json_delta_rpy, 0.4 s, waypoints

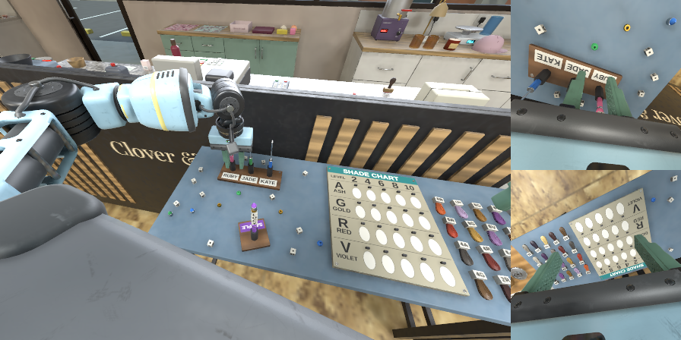R 399 -280 1180, 0 0 -100, 0 100 0, 110. L 496 244 976, 0 0 -100, -30 95 0, 31. Base. Head 22 47. Camera 146 30 1387, 63 26 -73, 38 -92 0

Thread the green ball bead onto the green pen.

{"right": {"position": {"x": 0.2, "y": -0.2, "z": 0.2}}, "left": {"position": {"x": -19.3, "y": -14.1, "z": -85.9}, "rotation": {"roll": 0.1, "pitch": -0.1, "yaw": 2.9}}}
